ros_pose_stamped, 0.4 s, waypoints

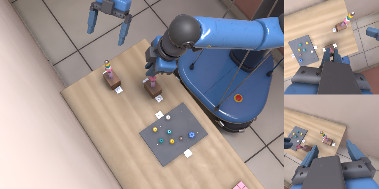R 587 -249 193, 62 30 -72, 43 -90 0, 94. L 558 -72 184, 28 -20 -94, -59 -81 -1, 14. Base. Camera 795 181 1002, -19 -25 -95, -76 66 -2
right_pose: {position: {x: 0.5875, y: -0.2487, z: 0.1935}, orientation: {x: -0.906, y: -0.203, z: -0.362, w: 0.082}}
right_gripper: {position: 0.0940}
left_pose: {position: {x: 0.5576, y: -0.0722, z: 0.1836}, orientation: {x: 0.936, y: -0.307, z: 0.165, w: 0.051}}
left_gripper: {position: 0.0137}
base: {forward: 0.0000, left: 0.0000, turn_left: 0.000}

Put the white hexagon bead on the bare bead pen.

right_pose: {position: {x: 0.5874, y: -0.2485, z: 0.1936}, orientation: {x: -0.906, y: -0.203, z: -0.362, w: 0.082}}
left_pose: {position: {x: 0.5579, y: -0.0726, z: 0.1812}, orientation: {x: 0.936, y: -0.307, z: 0.166, w: 0.052}}
left_gripper: {position: 0.0000}
base: {forward: -0.0001, left: -0.0001, turn_left: 0.000}
